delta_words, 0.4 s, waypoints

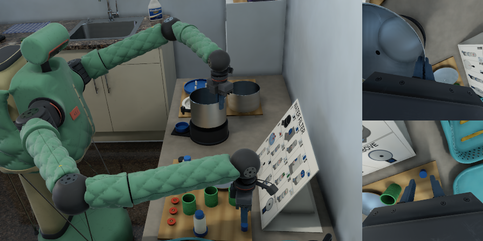R 130 904 847, 1 100 1, -23 1 -97, 38. L 100 801 1367, 0 100 0, 65 0 -76, 3. Base. Camera 984, -4 53 85, 100 8 0

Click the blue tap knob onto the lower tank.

R left 1 down 21 near 1 cw 1 L down 9 away 1 ccw 2 close 3 B500500500
